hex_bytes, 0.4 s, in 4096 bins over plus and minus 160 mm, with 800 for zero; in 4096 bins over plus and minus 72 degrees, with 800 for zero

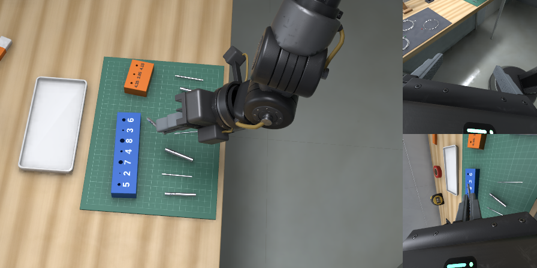R -11 932 519, -71 69 14, 70 67 24, 4. L 410 826 -110, -53 56 64, 83 21 51, 110. Camera 1015, 4 88 48, 100 -5 0

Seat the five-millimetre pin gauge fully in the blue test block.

52E67896F7906BCCE3FD68017FF801800800800000
